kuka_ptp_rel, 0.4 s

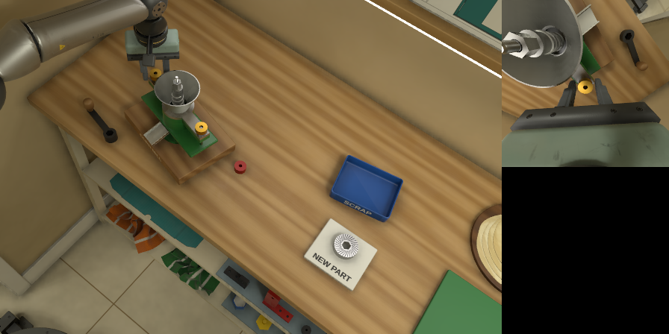R joints -24 66 -49 46 45 81 125, 737 86 148, 0 0 -100, -71 70 0, 36. Torso joints 579. Base. Camera 228 -472 1052, 44 23 -87, 60 -79 10

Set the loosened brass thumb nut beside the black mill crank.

PTP_REL {A1 -0.55, A2 0.77, A3 -2.47, A4 -0.04, A5 2.36, A6 0.72, A7 23.76}
GRIP(0.0)
